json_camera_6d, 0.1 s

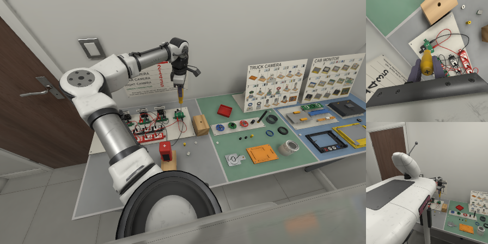R -11 -159 680, 3 61 79, -15 78 -60, 27. Base. Head -11 52. Camera 654, 0 -61 -79
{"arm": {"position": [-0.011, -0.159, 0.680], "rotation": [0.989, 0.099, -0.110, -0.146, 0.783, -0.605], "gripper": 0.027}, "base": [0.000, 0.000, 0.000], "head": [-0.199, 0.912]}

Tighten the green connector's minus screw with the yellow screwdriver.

{"arm": {"position": [-0.011, -0.159, 0.680], "rotation": [0.981, -0.168, 0.097, 0.193, 0.777, -0.600], "gripper": 0.000}, "base": [0.000, 0.000, 0.000], "head": [-0.198, 0.911]}
